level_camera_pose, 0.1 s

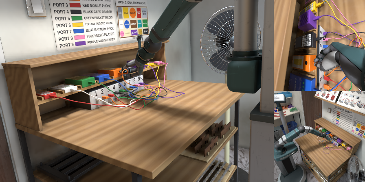R -87 202 1168, -93 29 25, 38 72 58, 0, tips 16 40 123, 23 50 124, 7 56 125. Base. Camera 1117, -2 25 97, 100 8 0
R478551542407529525538572558000t500500500i500500500m500500500 B500500500

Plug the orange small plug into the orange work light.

R479551542407529525538572558000t500520492i499493497m498486492
